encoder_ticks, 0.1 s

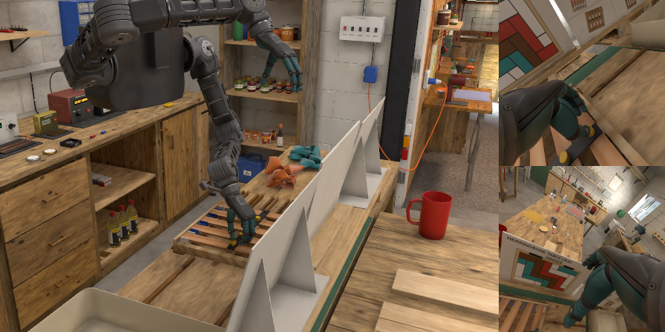R joints 121 17 -100 84 -95 77 -111, 592 9 591, 0 0 -100, 100 0 0, 96, tips 15 -12 123, 21 106 124, 4 106 125, -13 107 122. L joints 21 10 -56 89 -6 -67 62, 489 -43 96, 0 -13 -99, -100 0 0, 27, tips 13 -26 124, 24 -67 125, 7 -67 125, -10 -40 66. Torso joints 604. Base. Camera 1384 -1105 866, -59 73 -35, 77 63 2
3424,2239,906,3007,970,2928,779,96,15,-12,123,21,106,124,4,106,125,-13,107,122,2281,2159,1410,3060,1983,1291,2757,27,13,-26,124,24,-67,125,7,-67,125,-10,-40,66,604,0,0,2048

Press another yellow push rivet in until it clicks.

3424,2239,906,3007,971,2929,779,96,15,-12,123,21,106,124,4,106,125,-13,107,122,2276,2157,1406,3036,1973,1313,2764,26,15,-27,124,24,-67,125,7,-68,125,-10,-41,66,603,0,0,2048
